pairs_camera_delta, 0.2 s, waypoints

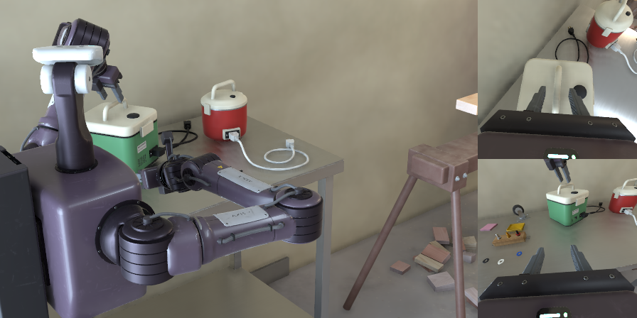R -221 39 1849, -45 2 90, 87 -21 44, 52. L -375 -185 2181, 21 56 80, 92 17 -36, 46. Camera 929, -2 -92 -40

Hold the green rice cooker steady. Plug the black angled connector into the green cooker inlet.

R: position x=+0 y=+0 z=+0 rotation rx=-0.1 ry=+0.0 rz=+0.1 | L: position x=-5 y=-14 z=-25 rotation rx=-0.1 ry=+0.0 rz=+0.1
